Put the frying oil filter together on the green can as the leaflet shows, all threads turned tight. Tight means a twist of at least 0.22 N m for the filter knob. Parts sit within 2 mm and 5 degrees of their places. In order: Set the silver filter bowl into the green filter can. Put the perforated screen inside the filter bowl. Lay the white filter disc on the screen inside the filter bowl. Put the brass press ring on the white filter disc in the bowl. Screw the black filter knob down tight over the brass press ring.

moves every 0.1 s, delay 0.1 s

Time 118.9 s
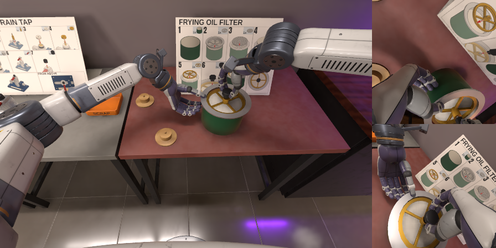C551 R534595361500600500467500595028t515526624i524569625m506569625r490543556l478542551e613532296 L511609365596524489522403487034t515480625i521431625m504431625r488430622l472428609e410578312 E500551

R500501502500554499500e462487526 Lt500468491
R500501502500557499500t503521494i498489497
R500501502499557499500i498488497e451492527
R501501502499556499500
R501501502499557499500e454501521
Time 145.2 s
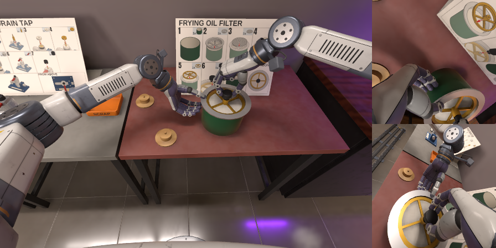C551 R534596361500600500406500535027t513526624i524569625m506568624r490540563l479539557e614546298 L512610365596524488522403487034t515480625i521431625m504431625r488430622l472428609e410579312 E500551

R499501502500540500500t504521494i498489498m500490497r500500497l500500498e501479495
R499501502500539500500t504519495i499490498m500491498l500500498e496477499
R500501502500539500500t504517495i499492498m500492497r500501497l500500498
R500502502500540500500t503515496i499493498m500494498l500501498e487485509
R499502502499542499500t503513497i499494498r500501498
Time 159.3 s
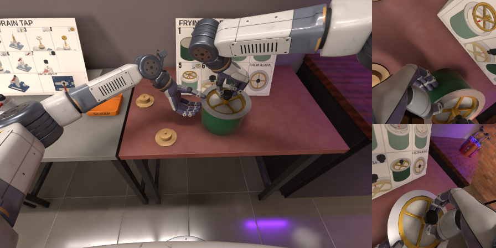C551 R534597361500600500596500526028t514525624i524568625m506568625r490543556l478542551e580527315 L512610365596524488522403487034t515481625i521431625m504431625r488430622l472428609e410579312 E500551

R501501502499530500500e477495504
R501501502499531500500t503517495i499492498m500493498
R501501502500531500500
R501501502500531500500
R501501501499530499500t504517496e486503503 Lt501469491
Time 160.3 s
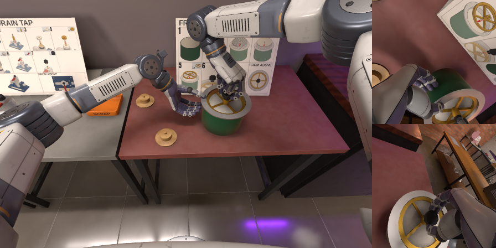C551 R534597361501600500579499439028t511525624i524567625m507568625r490543556l478542551e562526318 L512610365596524488522403487035t515481625i521431625m504431625r488430622l472428609e410579312 E500551

R500501501t507516497i499495499m499494498
Rt504508499i499497499m500497499
R501501501500499500500t499500500i500500499m500501500
R501501502500493500500t499498500i500502500m500502500
R500502502500485500500t500496499i500504500m500504500
R500502502499474501500t500496499i500504500m500505500e504488495
R500501502499463501500t500497500
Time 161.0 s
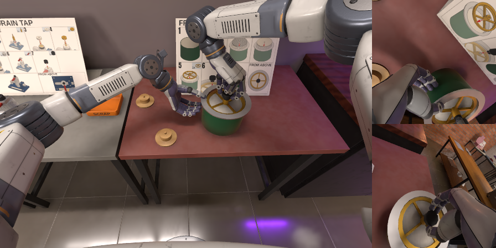C551 R534597361501600500586500448033t511522624i524570625m506570625r490543556l478542551e563524317 L512610365596524488522403487034t515480625i521431625m504431625r488430622l472428609e410579312 E500551

R501500502500457500500t502498500i500502500r500499502l500500503
R500501501500455500500t503500501r500498506l501498505
R500502501500459500500i500502500r500498504l500499503e520485490
R500502502500466500500t502500500r500498506l501498505
R500501502500478500500i500501501r500499505
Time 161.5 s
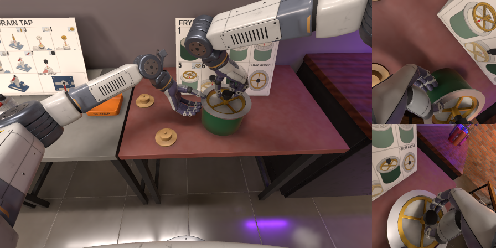C551 R534597361500600500598500519040t514519624i524573625m506574625r490541560l478540555e571516313 L512610365596524488522403487034t515480625i521431625m504431625r488430622l472428609e410579312 E500551

Rt501500500
Rl500500502
Rr500500501
Rt500501500i499498500m500499500
Rt500505500i499494500m500495500
hold
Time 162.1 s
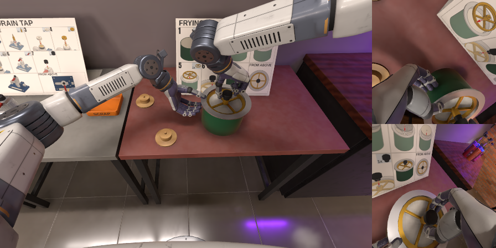C551 R534597361500600500592500538040t515519624i524574626m506574625r490540566l479539560e574515311 L512610365596524489522403487034t515480625i521431625m504431625r488430622l472428609e410579312 E500551

Rt500505500i500494500m500495500
Rt500504500i500499500m500495500
Rt500499500m500498500
Rt501512497i499492498m500495498r500500499l500500499
Rt502523493i499486496m499490496r500500497l500500497
Rt502523493l501500497
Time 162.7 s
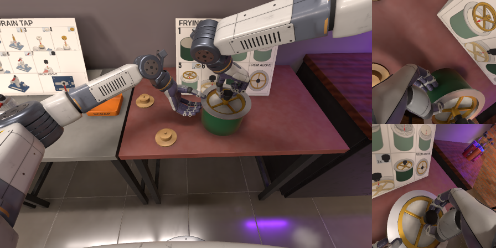C551 R534597361500600500593500538029t515524624i523569626m506568625r490540565l478539559e574515311 L512610365596524488522403487034t515480625i521431625m504431625r488430622l472428609e410579312 E500551

Ri499486496m499490496r500500497 Lt500470492
Rt502523493m500490496r500500497l501501498
R500501502500501501500i498486496m500489496l501500498
R500501502500504501500t502524493r500500497l500500498
R500501503500509500500t502526492i497485496m500488496r500500497l500500498
R500501503500513500500l500500498
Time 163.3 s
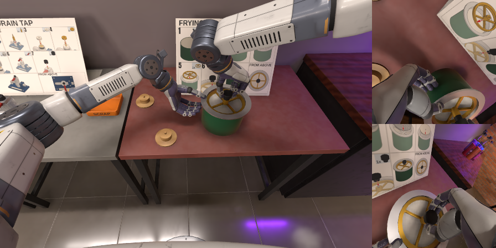C551 R534597361499600500593500535027t515525624i524568625m506567625r490540560l479540555e574515311 L512610365596524489522403487034t514481625i521431625m504431625r488430622l472428609e410579312 E500551

R500501502499515500500t504527491r500501498l500501498
R500501502499515500500t507529490i498485495m499486494l500501498e490503503 Lt501470492
R500501502500514500500t508530489i498484495m499485494r499501499
R500501501500511500500t509529490i498485495r499501499l500501499
R500501502499507500500t510528490m499486494
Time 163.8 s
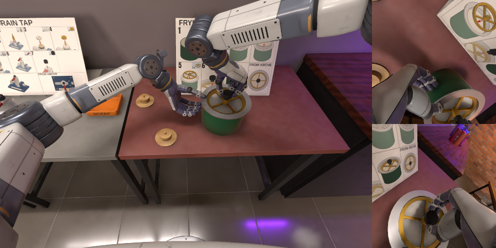C551 R534597361500600500599500511027t510526624i524567625m507568625r490541557l479541552e569517313 L512610365596524488522403487035t514481625i521431625m504431625r488430622l472428609e410579312 E500551

R501501502499504500500t510527491i497486496m499486495r500501499
Rt511526492i497487496m499487495r500502499
Rt511525492m499488495
Rt511523493i497488497m499489496 Lt501469491
R500501502500502500500t511522494i497489497
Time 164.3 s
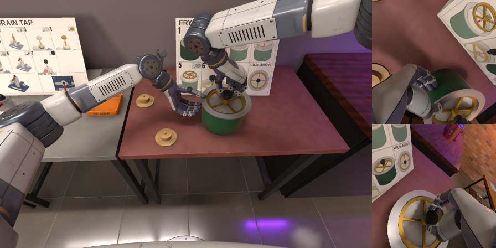C551 R534597361500600500600500505027t511526624i525567625m507568625r490543556l478542551e568518314 L512610365596524489522403487035t514481625i521431625m504431625r488430622l472428609e410579312 E500551

R500501502500504500500
R500502502500506500500t510521494m499490497
R500502502500508501500t510521494
R500502502500508501500t510522493i498488496m500490496
R501502502500508500500t511525492i497486496m500489496
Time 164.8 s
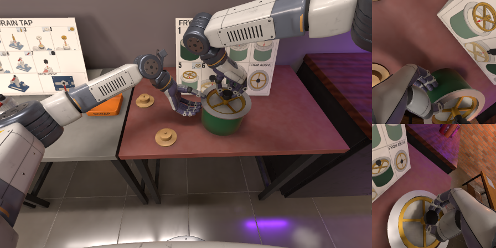C551 R534597361500600500600500497027t513525624i524567626m506567625r490543556l478542551e568518314 L512610365596524489522403487034t515480625i521431625m504431625r488430622l472428609e410579312 E500551

hold
R500502503500503500500t511528490i497485495m499488495
hold
hold
R500501502499503500500t511529490m500487495
